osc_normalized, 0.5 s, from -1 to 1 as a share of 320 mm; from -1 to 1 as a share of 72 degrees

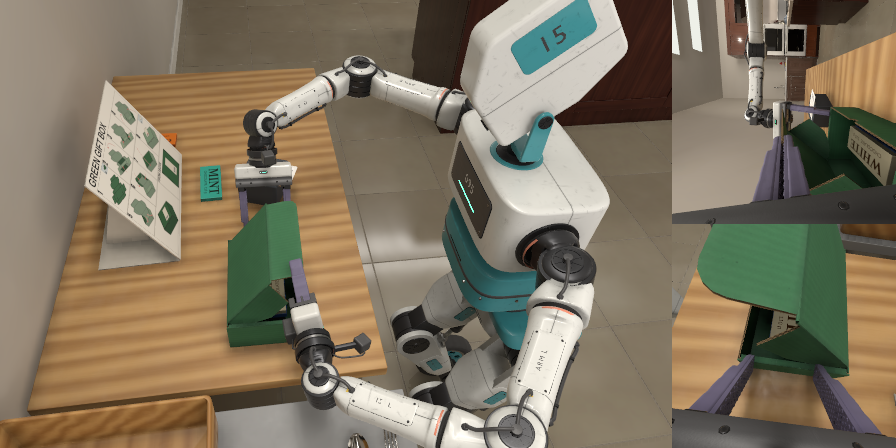R 556 -130 84, 1 49 -87, 100 -1 0, 85. L 503 88 206, 8 -100 -1, -16 0 -99, 2. Base. Camera 552 771 1018, -12 -69 -71, -99 14 4

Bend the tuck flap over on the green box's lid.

[0.000, 0.000, 0.000, 0.000, 0.000, 0.000, -0.32, 0.016, 0.001, -0.093, -0.004, -0.487, 0.000, 1.00, 0.000, 0.000, 0.000]
